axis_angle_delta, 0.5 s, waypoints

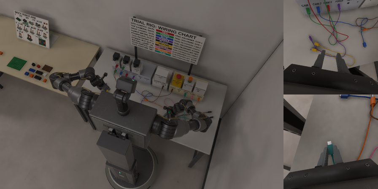R 374 -187 45, -20 46 -87, 92 40 0, 17. L 392 342 208, 34 -16 -93, -42 -91 0, 36. Base. Camera -403 -300 1874, 44 18 -88, 36 -93 -1

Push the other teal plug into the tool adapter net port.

right position: 6.8 -5.6 13.7; rotation: 0.00 0.00 -1.00 34.7; gripper: 0.0
left position: 0.0 0.0 0.0
base: 0.0 0.0 0.0
